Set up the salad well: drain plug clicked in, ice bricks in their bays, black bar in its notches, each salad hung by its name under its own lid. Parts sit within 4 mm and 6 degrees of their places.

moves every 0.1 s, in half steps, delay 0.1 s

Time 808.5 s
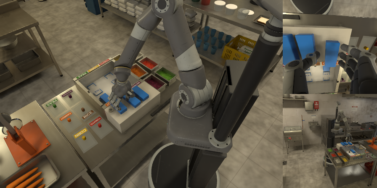C549 R461732441486599500427490432062t500456675i530542678m500542678r470542678e525580439

hold
hold
R498488502t500498501i500501500m500501500r500501500
R494478503500502500500
R481486508
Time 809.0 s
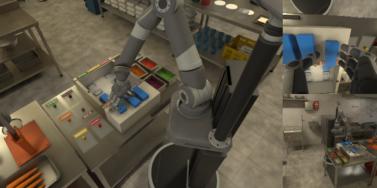C549 R461729441486599500427490433064t500455676i530542678m500542678r470542678e527580439

R470502512498504500500i500501500m500501500r500501500
R470512512
R479516507
R490512503
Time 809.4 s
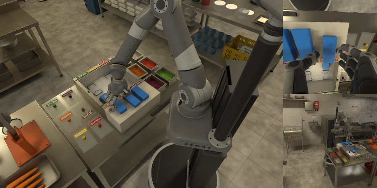C549 R455731443487599499425489434065t500454676i530542678m500543678r470543678e524582442

R494506501
hold
hold
hold
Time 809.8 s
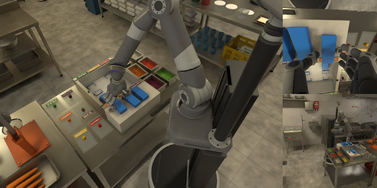C549 R454732444487599499425489434065t500454676i530543678m500543678r470543678e522584443

R500514498
R502528496
R502538498
R500538498502500500500
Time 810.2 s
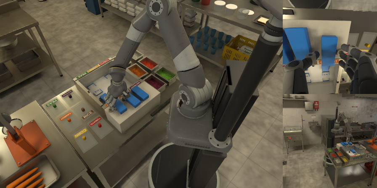C549 R454736443487599499425489434065t500454676i530543678m500543678r470543678e520585443

R500534500
R500526498t500504500i500496500m500496500r500496500
R500514500t500505500i500495500m500495500r500495500
Rt500505500
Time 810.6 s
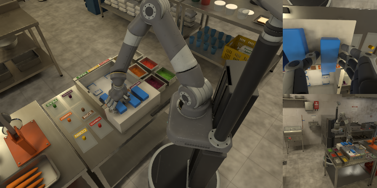C549 R454743443487599500425490434063t500456676i530541678m500541678r470541678e514588443

Rt500505500i500495500m500495500r500495500
Rt500506500i500495500m500495500r500495500
Rt500506500i500495500m500495500r500495500
Rt500500499i500499500m500495500r500499500
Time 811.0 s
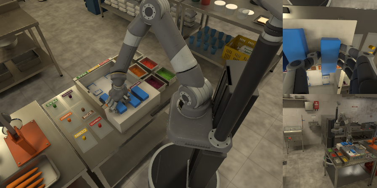C549 R454743443486599500425490434053t500460677i530536678m500536678r470536678e513589443

Rt500505499i500498500m500499500r500498500
Rt500512497i500495499m500496499r500495499
Rt500519495i500492498m500493498r500492498
R500498500t500519495i500491498m500491498r500491498
R498486502t500519495i500490498m500490498r500490498
R493472507
R478468528
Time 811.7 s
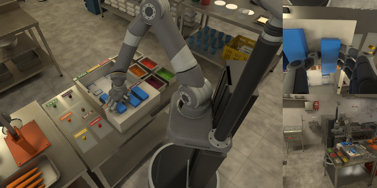C549 R454742443486599500425490434050t500462676i530535678m500535678r470535678e514588443

R457474551
R436484577500498500500
R424494593
R417500598
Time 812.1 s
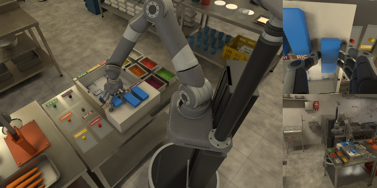C549 R443736456487599500426490434050t500462676i530535678m500535678r470535678e516594452

R417506598500498502500
R419514599
R419518599502498500500e462584544
R419524597502498500500e457592535
